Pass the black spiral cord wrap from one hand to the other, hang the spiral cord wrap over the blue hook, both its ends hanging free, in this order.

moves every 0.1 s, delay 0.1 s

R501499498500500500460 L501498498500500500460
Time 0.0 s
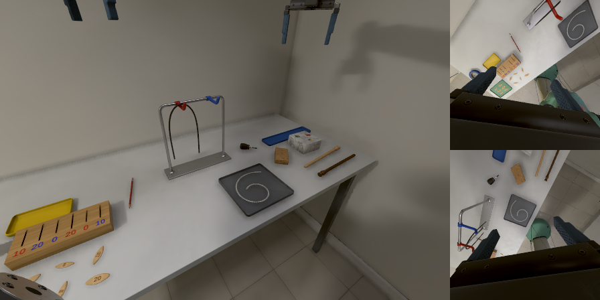C532 R557507413500600500592500460110e607472297 L422494380500600500592500460110e349463279

R499500497501499500460 L501500498501500500460
R496502496503497499460 L502504500502501500460
R492504493506495498460 L504509501504501499460
R487508491509492497468 L506514503506502498460
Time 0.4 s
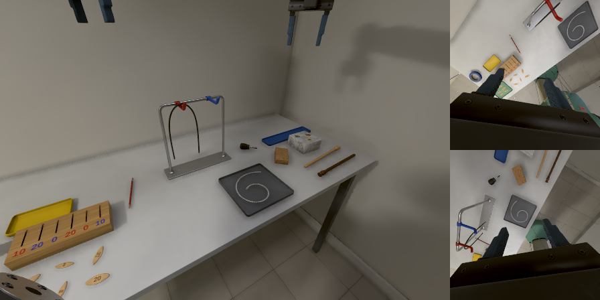C532 R555509412502600504593500464050e609471295 L423496381501600503591500459063e347465279

R484511490512489496500 L507517504508503498465
R482511490513489496500 L507519505508503498500
R481512489513489496500 L508520506509502498500
R482512489513488496500e505496492 L509520506509502498500
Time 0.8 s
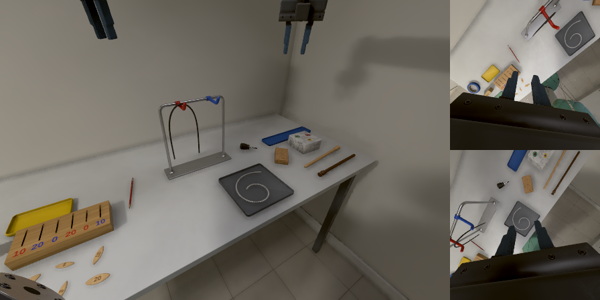C532 R547515408506597524598499480038e614468289 L426505384504599515590503456028e342471280

R482512489512488496500 L508519506508503498500
R481511489513488496500 L508519506509503498500e493512508
R481511489513488496500 L508520506509503498500e493511507
R480511488513488496500 L508520505509503498500
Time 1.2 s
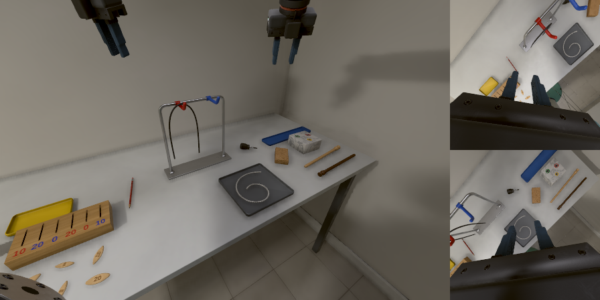C532 R538521404506590543600495498038e618465283 L430515387508596527588506453028e338476281

R480511488513488496500 L508519505509502498500
R480511489513488496500 L508519506509502498500
R480511489512489496500 L508519505508503498500
R480511488512488496500 L508520505508503498500
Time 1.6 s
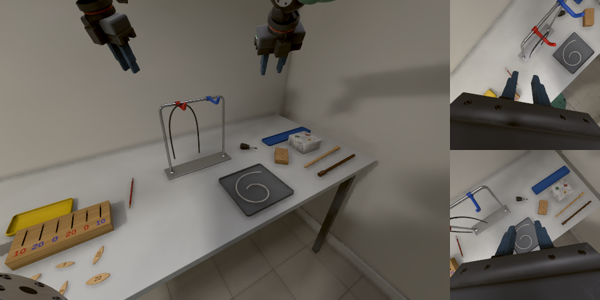C532 R529526400502580561598487514038e619464280 L433524391512591539586510450028e334483283

R480511488513488496500e497497499 L508520506509503498500
R479511488513488496500 L508520506509503498500
R479510488513488496500 L508518505509502498500
R479511487513488496500 L508518505509502498500
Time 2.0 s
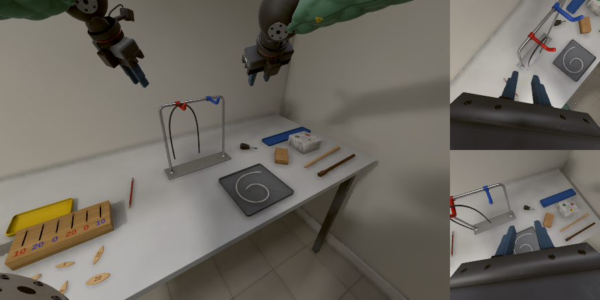C532 R518532395493564576592475529038e619462278 L437535394517584552584515448028e331489285

R480511487513488496500 L508519505509503498500e495514509
R480511488512489496500 L508519505508503498500e496513509
R479511488512488496500 L508519505508503498500e496514510
R479510487513488496500 L508519505509502498500
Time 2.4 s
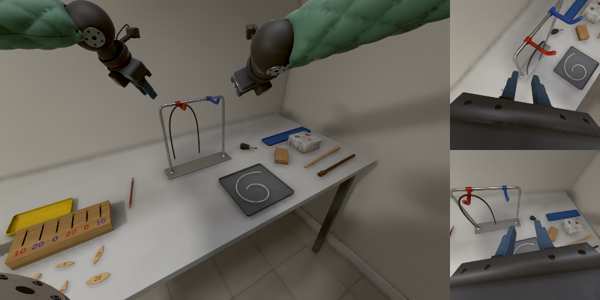C531 R510537391484552584585464538038e619464281 L440543397521577560583518447028e328495287

R479510487513488496500 L508518505509502498500
R481509488512489496500e501517519 L507516504508503498500
R484507489510491497500 L506513502506502498500
R489504491507494498500 L504508501504501499500
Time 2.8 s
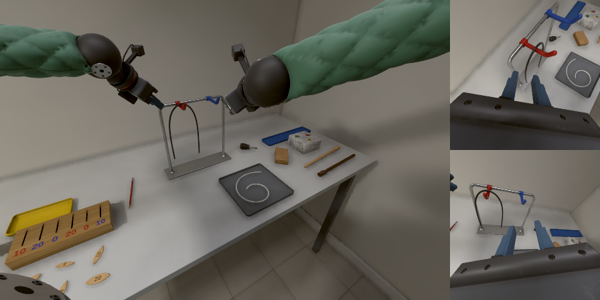C532 R501542386473538589576452544038e621470286 L442551400526569567582522447028e326501290

R494501494504497499500 L503504500503501500500
R499499497
hold
hold
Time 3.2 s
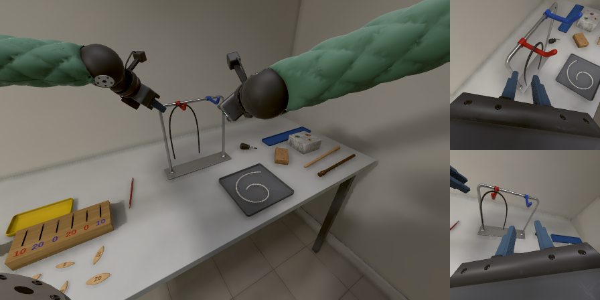C532 R500543385471535589574449544038e622472288 L443552400526567569581523446028e325502291

hold
hold
L501498498
R501498498 L501497497
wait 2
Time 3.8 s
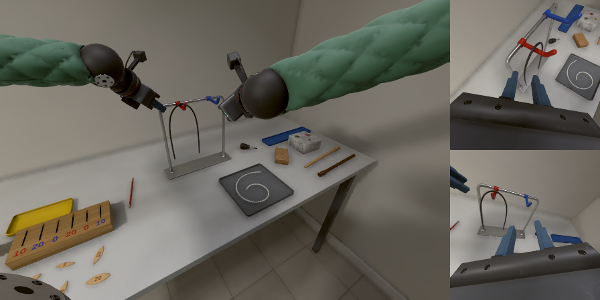C532 R500542385471535589574450544038e622472288 L443552400526568569581523446028e326502290

R501498498
hold
L500499499
L502501502
L505505507499499500500
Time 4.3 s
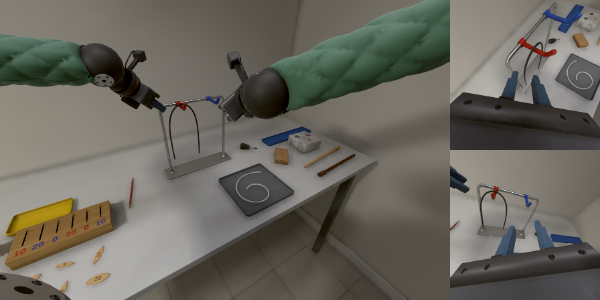C532 R500542385471535589574450544038e622472288 L443552400526568569581523446028e326503292

L508510513498498500500
L510514517498498500500
L509515518
R501498498 L508514515500499500500
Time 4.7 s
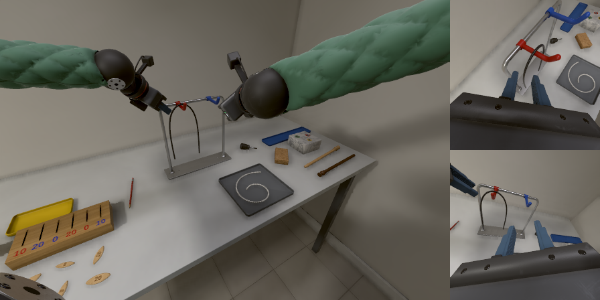C532 R500542385471535589574450544038e622472288 L447558407524569568582522448028e329505302

L506512512
L505509509500500500500
L503506506
L502503503
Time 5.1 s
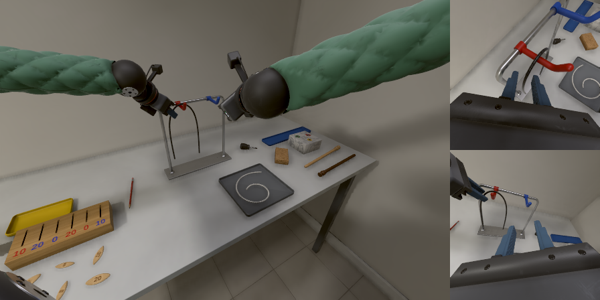C532 R500542384471535589574450544038e622472287 L449564413524570568583522448028e331506308

hold
L501499499
L501499498500500500472
hold
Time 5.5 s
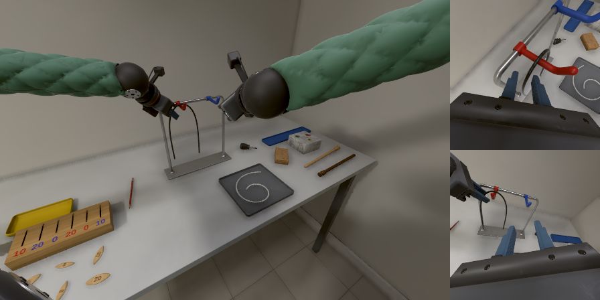C532 R500542384471535589574450544038e622472287 L449565413524570568583522448028e331506309

hold
L500498499
hold
hold
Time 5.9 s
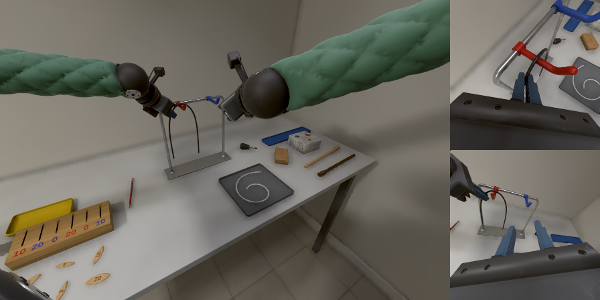C532 R500542384471535589574450544038e622472287 L449565414524570567583522448005e331506309

hold
hold
hold
hold
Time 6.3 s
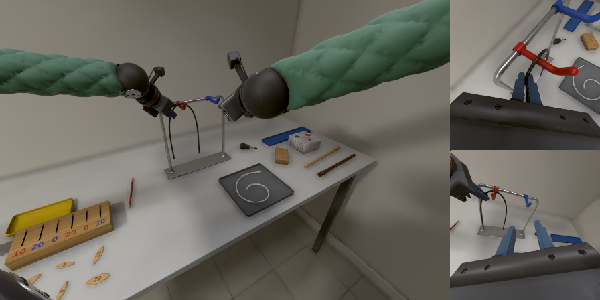C532 R500542384471535589574450544038e622472287 L449565414524570567583522448005e331506309

hold
L500497497
hold
L501498498
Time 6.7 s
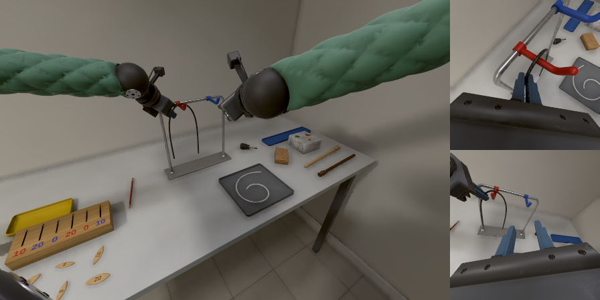C532 R500542384471535589574450544038e622472287 L449565413524570567583522448005e331506309

hold
hold
hold
hold
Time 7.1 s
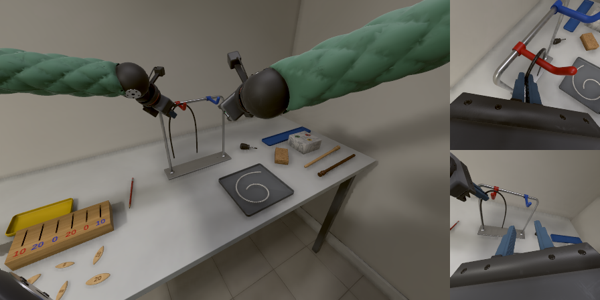C532 R500542384471535589574450544038e622472287 L449565413524570567583522448005e331506309

hold
hold
hold
hold
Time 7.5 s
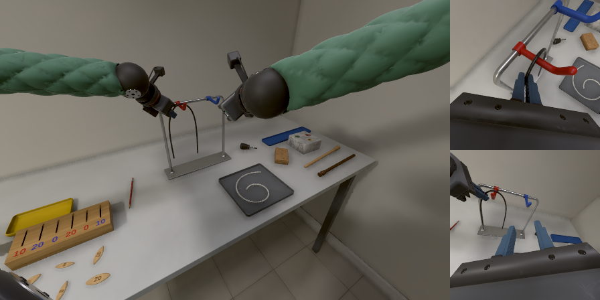C532 R500542384471535589574450544038e622472287 L449565413524570567583522448005e331506309

L500495498
L500490497
L500484495
L500479493e503489495
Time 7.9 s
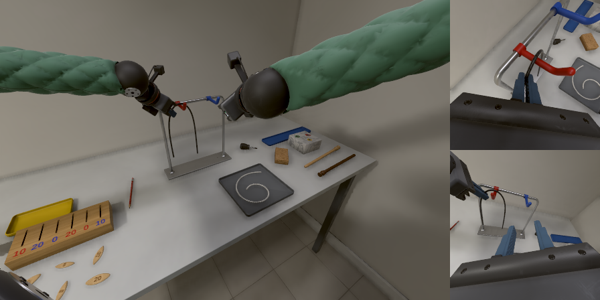C532 R500542384471535589574450544038e622472287 L449562413524570567583521448005e331504307

L503476488
L507475483
L512480478
L517487474500501500500
